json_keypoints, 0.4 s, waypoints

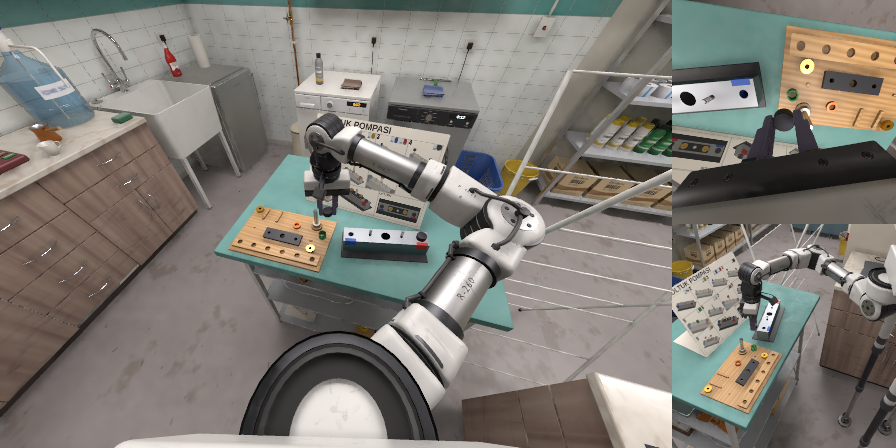R 695 35 1013, 0 1 -100, -9 100 1, 26. Camera 249 1 1461, 66 1 -75, 2 -100 0
{"arm": {"points": [694.4, 33.6, 1133.1, 697.0, 11.8, 1012.9, 692.7, 58.0, 1013.3]}}

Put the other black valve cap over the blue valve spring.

{"arm": {"points": [669.9, -28.8, 1100.1, 675.4, -36.4, 980.1, 664.7, -19.5, 980.2]}}
